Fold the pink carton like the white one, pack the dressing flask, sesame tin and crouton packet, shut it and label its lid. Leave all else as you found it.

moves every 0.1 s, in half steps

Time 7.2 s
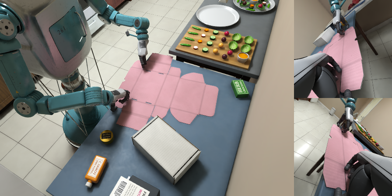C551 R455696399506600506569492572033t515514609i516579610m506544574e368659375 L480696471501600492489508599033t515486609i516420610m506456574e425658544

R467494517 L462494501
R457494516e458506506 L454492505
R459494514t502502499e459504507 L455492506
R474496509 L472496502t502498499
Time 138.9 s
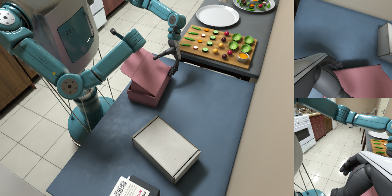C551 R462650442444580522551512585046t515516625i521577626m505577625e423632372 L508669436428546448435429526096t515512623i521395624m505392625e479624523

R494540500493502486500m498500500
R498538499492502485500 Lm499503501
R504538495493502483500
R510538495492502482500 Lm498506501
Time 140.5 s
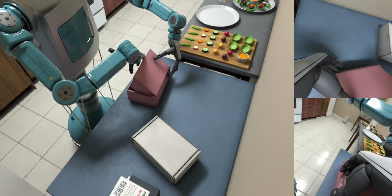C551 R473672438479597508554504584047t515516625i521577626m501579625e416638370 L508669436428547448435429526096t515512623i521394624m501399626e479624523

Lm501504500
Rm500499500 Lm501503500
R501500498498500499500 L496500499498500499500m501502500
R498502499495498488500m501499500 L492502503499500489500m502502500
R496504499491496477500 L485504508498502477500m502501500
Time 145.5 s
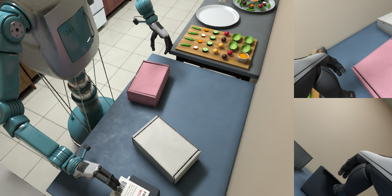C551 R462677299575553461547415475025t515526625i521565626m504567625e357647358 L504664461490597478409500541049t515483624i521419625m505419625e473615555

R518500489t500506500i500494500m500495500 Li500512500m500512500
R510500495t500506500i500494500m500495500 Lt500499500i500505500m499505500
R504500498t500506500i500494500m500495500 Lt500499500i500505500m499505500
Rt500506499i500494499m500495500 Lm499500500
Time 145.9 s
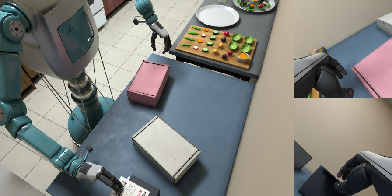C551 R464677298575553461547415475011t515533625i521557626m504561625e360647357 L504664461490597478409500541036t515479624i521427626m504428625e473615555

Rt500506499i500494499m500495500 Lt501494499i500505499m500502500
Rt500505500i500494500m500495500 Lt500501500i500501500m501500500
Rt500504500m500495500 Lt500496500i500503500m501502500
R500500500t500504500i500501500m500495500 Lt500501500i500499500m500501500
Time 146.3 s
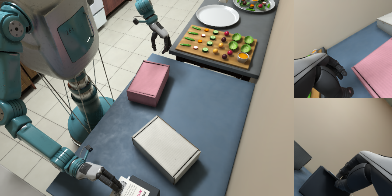C551 R464676298575553461547415475003t515537625i522553626m504555625e360647357 L504664461490597478409500541031t515476624i521431625m504429625e473615555

Rt500501499m500495500 Lt500497500i500502500
Rt500503499i499495499m500500499 Lt500501500i500499500
Rt501507498i499491498m500499499 Li500499500
Rt501513496i499489496m500498498
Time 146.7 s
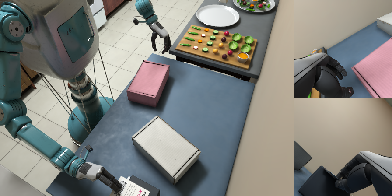C551 R464676298575553461547415475001t515537625i521553626m504554625e360647357 L504664461490597478409500541031t515476624i521430625m504429625e473615555

Rt501514496i499489496
hold
Rm500498499
R501502498
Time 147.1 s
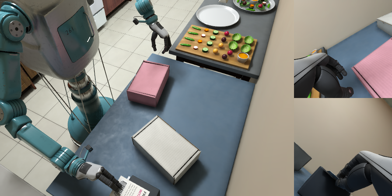C551 R464676298575553461546415475000t515539624i521552626m504553624e360647357 L504664461490597478409500541032t515476624i521430625m504429625e473615555

R504486498
R508468497
R511456494498500499500
R510448495497500495500
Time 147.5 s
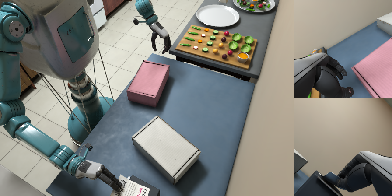C551 R466669297576552460546415476000t514540624i521549625m504553624e359646356 L504664461490597478409500541032t515476624i521430625m504429625e473615555

R508440497494500489500
R509436502492498485500
R510446525492488485500
R512460550494478489500
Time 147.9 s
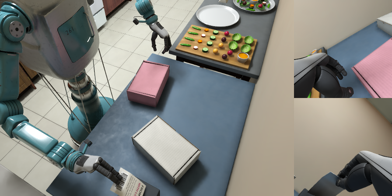C551 R468657300582543462539410483000t514540624i521549625m504554624e358645355 L504664461490597478409500541032t515476624i521430625m504429625e473615555

R514480576495470496500
R515492592499464502500
R517496599500460503500
R518498602500458503500
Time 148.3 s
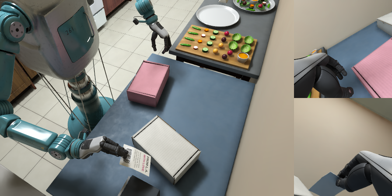C551 R471655320589543484542410494000t514540624i521549625m504554624e354639350 L504664461490597478409500541032t515476624i521430625m504429625e473615555

R519498601497458503500
R517498599497460503500
R517496599499460504500
R519496601499458504500
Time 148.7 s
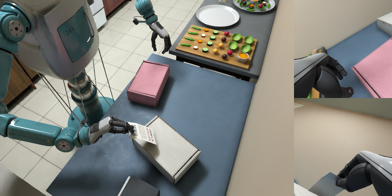C551 R475654343589545510544411508000t514540624i521549625m504554624e355633345 L504664461490597478409500541032t515476624i521430625m504429625e473615555

R520496599499458504500
R520498599500460503500
R519498601500460503500
R519496601499460504500
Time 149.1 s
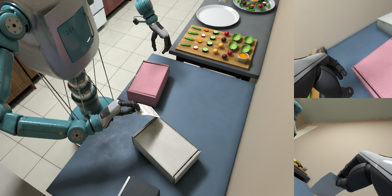C551 R479654365581547535542412522000t514540624i521549625m504554624e363630341 L504664461490597478409500541032t515476624i521430625m504429625e473615555

R520496599499460504500
R522496600499460504500
R522498600499460504500
R522496600499460504500
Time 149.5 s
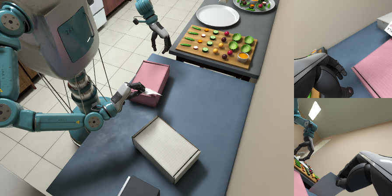C551 R483653387567550556536413534000t514540624i521549625m504554624e376629341 L504664461490597478409500541032t515476624i521430625m504429625e473615555

R522496600499460504500
R523496602497460503500
R523498602497460503500t503511496i500494497
R523498602499460504500
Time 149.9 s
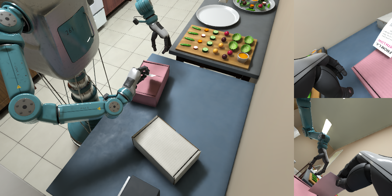C551 R487653409546552572527415545000t515540624i521549625m504554624e393629345 L504664461490597478409500541032t515476624i521430625m504429625e473615555

R523496602500460503500
R523496596500462503500
R515498563499476502500
R505498525
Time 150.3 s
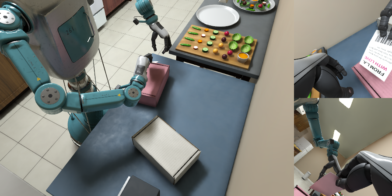C551 R490652426529553580518415550000t515540624i522549625m504554624e410629355 L504664462490597478409500541032t515476624i521430625m504429625e473615555

hold
hold
hold
hold
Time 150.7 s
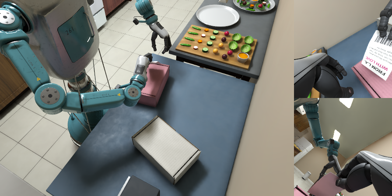C551 R490652426529553580518415550000t515540624i522549625m504554624e410629355 L504664461490597478409500541032t515476624i521430625m504429625e473615555

R498518493 L492504482505500497500
R495534488 L484508463511500494500
R493538481 L481510452512500492500
R493532478 L481510452512498492500
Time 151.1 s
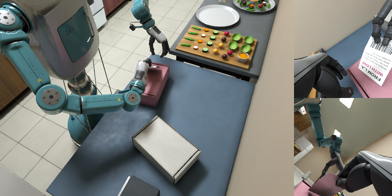C551 R489658423529553580518415550000t515540624i522549625m504554624e409631356 L501666454494599485409501541032t515476624i521430625m504429625e476618547

R491528477 L480508453512498492500
R493528478 L480508453512500492500
R493530481 L480510456512500492500
R495528485 L480512456509500492500e511508438
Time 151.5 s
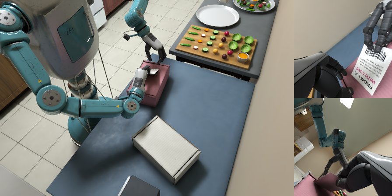C551 R487664419529553580518415550000t515540624i522549625m504554624e408633357 L497668445500600493408503540032t515476624i521430625m504429625e479621534

R495530488 L483514459508500494500
R496530489 L486514459507500498500
R497520492 L487514463506500500500
L488518468504500498500
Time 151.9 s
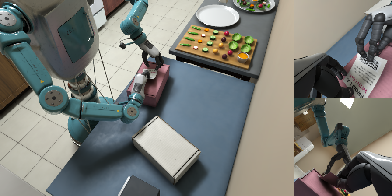C551 R486669417529553580518415550000t515540624i522549625m504554624e409635358 L494671437502600498409503540032t515476624i521430625m504429625e480623522

L491520479
L495522490
L500524497
L500522500500500500500
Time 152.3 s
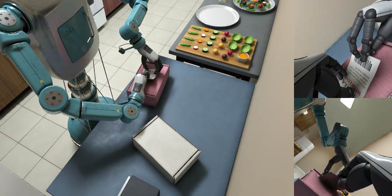C551 R486669417529553580518415550000t515540624i522549625m504553624e409635358 L494674435503600498409504540031t515477624i521431625m504430625e479626519

L499520502
R500502500 L499522502i501498501
Lt500501501
Li501497501m500499501
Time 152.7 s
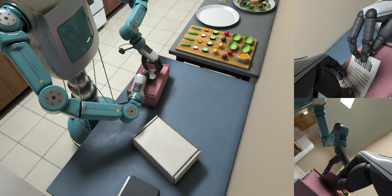C551 R486669417529553580518415550000t515540624i522549625m504553624e409635358 L494674434503600498408504540031t515477624i521431625m504430625e479626519

hold
Li501496501
R503500500497500503500t503509497i499495498
R503500500485500505500t501503499i500499500m500499500 Lt501501500
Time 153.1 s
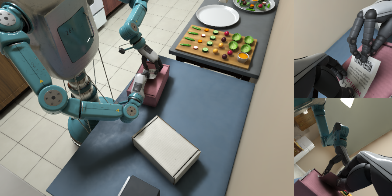C551 R486669417528555579519416551000t515540624i522549625m504553624e409634358 L494674434503600498408504540031t515477624i521431625m504430625e479626519

R503500503471498509500t500499500i500501500m500501500 Li500496501
R503500503464500514500t500499500i500502501m500502500
R502500501463500516500t500498500i500502501m500503500 Li500495501
R502502501461500514500t501498500i500503501m500503500e516436472 Lm501499501
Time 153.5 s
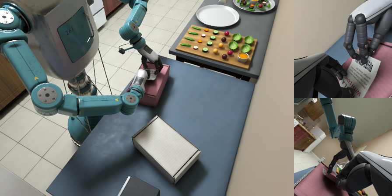C551 R486670417522575562525434571001t513537624i522551626m504556624e409626352 L494674434503600498409504540032t515477624i521431625m504430625e479626519

R503502503461500514500t502494500i500508501m500506500
R503502503461500514500t503490500i500515501m500507500
R502502501464500514500t503490500i500510499m500505501 Li500495501m500498501
R500502494468500512500t504491500i500508499 Lt502501501i500494501
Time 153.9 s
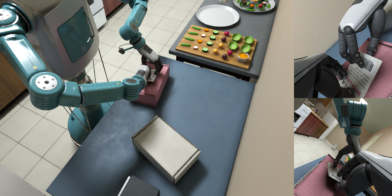C551 R486671417514591539531458586014t513532623i521561626m504562625e415612349 L494674434503600497409504540032t515477624i521430625m504430625e479626519

R496502483472502511500t504492501i500502499
R492500472478504507500t503492501
R492498467483506507500t500499501
R494498474488504505500t499505500
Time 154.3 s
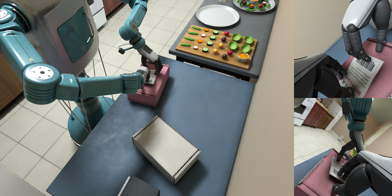C551 R484671411510596525535473590021t516526625i521563626m504562625e417602348 L493674434503600498409504541033t515476624i521428626m504429626e479626519

R496500480492502503500 Lt501502501i500498501
R499500489t499504500
Lt501503500m500499500
Lt501503500i500498500
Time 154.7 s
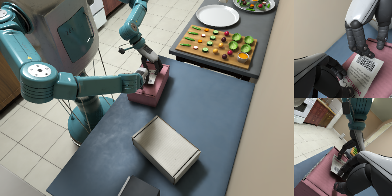C551 R484671409509597522536476590016t515531625i521563626m504562625e416600347 L493674434503600497409504540033t515477624i521428626m504429626e479626519

Li500499500
hold
Lm499500500
R503502500
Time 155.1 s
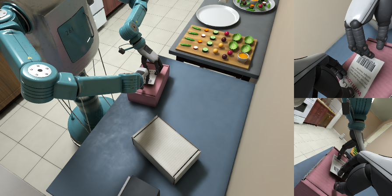C551 R484671409509597522536476590016t515531625i521563626m504562625e416600347 L494674434503600497409504540034t515477624i521428626m504428625e479626519

R504502501 Lm500501500
Li500499500m500501500
hold
R501502498 Lt500502501
Li501500500
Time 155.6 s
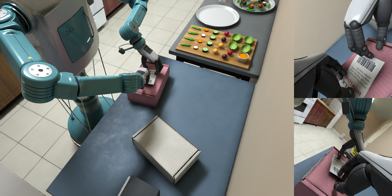C551 R484671409509597522536476590016t515531625i521563626m504562625e417600347 L494674434503600497409504540033t515477624i521428626m504429625e479626519

R493492481500504500500t500495500i500505500m500505500 L499512504
R476474451499510502500t500490500i500510500m500511500 L499496504i500501500
R464462432499520502500t500485500i500515500m500516500 L494488495503494500500
R454462434497532503500t500487500i500513500m500513500 L488486477501482498500e498496459
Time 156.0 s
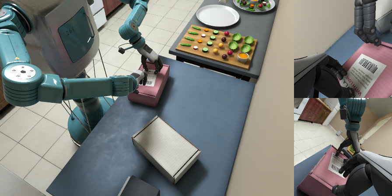C551 R479666399511597520545477586039t515520625i521574626m504575625e409595341 L493673433502600499407503537034t516479625i521429626m504429625e479626518

R452464440497538503500 L483492464500474500500t499499500
R455466442497538503500 L483496459500472500500
R453466444496538505500 L488506468500478500500t500498499
R453466444496540505500e432432487 L495520485e491510477
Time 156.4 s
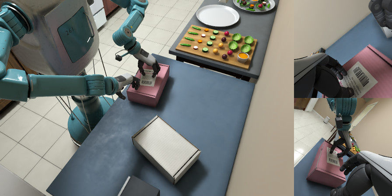C551 R469658386513598514569480570050t515514625i522580626m504580625e393582335 L490673426502600499402502521033t515477625i521429626m504429625e477627505

R458468451497536503500e440442493 L500524497
R466476463497528503500e447468494 L500516500
R480486475497518503500e458490493 L499506502
R493496486e480500496 L499494502502500501500
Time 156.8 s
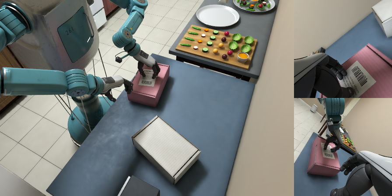C551 R462654379515598510580482557050t515514625i522580626m504580625e382575333 L490674426503600499402503521032t515477624i521429625m504429625e476628505

Re496500499 L498486490
L497486473
L494494461
R500500500 L494498455
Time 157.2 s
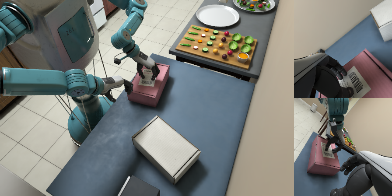C551 R463654379514598510580483557050t515514625i522580626m504580625e381575333 L489672420503600499402503520032t515477624i521429625m504429625e476627500

R500500500 L496506465
L497518482
L498524496
L500516500
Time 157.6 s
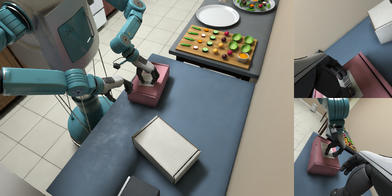C551 R462654379514598510580483557050t515514625i522580626m504580625e381575333 L489674417503600499402503520032t515477624i521430625m504429625e474628495

L500502503
L499480504
L502470504
L500478503
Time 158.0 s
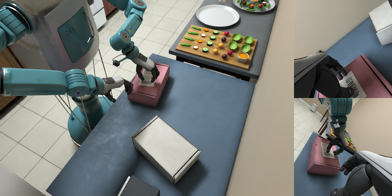C551 R463654379514598510580483557050t515514625i522580626m504580625e381575333 L489671417503600499402503521032t515477624i521429625m504429625e474627495

hold
hold
hold
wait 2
R497500500
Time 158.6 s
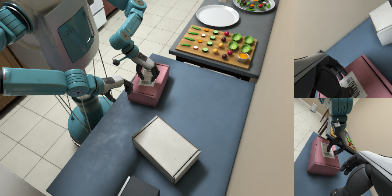C551 R462654379514598510580483557050t515514625i522580626m504580625e381575333 L489670417503600499402503521032t515477624i521429625m504429625e475626496

hold
hold
hold
L510488543500514500500t500506500i500494500m500494500e524486555
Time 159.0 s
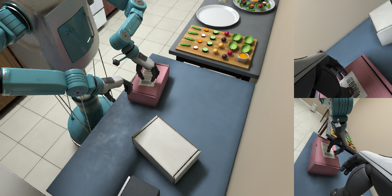C551 R462654379514598510580483557050t515514625i522580626m504580625e381575333 L489670418503600499402503522032t515477624i521429626m504429625e475626496

L522474588502530501500t500512500i500489500m500488500
L530468613500536503500t500513500i500488500m500488500
L527470613500536503500
L525470609502536501500e506460643
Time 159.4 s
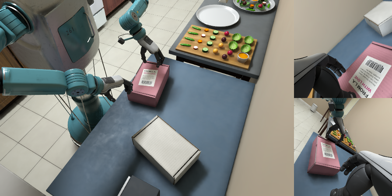C551 R462654379514598510580483557050t515514625i522580626m504580625e381575333 L494664441502600499411502546057t515489624i521417626m504417625e481621522

L526468607502536501500
L528468609502536501500
L527472610502536504500
L528470609502536504500
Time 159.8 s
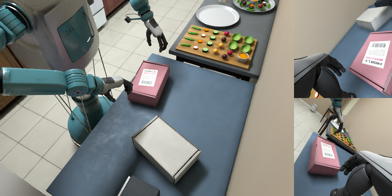C551 R462654379514598510580482557050t515514625i522580626m504580625e381575333 L500657464500600500426501568058t515490624i521416626m504417625e477611551

L526470602502534501500
L516480564500520500500
L506494524
L502502501502502501500
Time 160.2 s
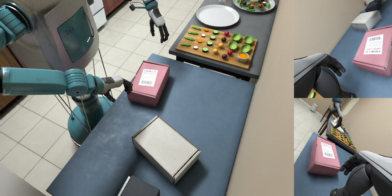C551 R462654379514598510580483557050t515514625i522580626m504580625e381575333 L502654475500600499435501576058t515490624i521416626m504417625e470605565

hold
hold
hold
hold
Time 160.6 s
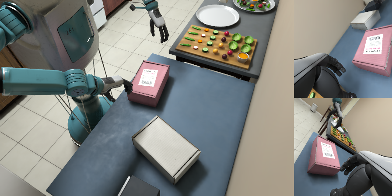C551 R462654379514598510580483557050t515514625i522580626m504580625e381575333 L502654475500600500436500577058t515490624i521416626m504417625e470605565

hold
hold
hold
hold
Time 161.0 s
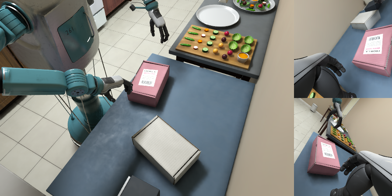C551 R462654379514598510580483557050t515514625i522580626m504580625e381574333 L502654475500600500436500577058t515490624i521416626m504417625e470605565

hold
hold
hold
hold
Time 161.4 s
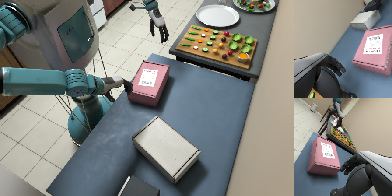C551 R462654379514598510580483557050t515514625i522580626m504580625e381574333 L503654475500600500436500577058t515490624i521416626m504417625e470605565

done
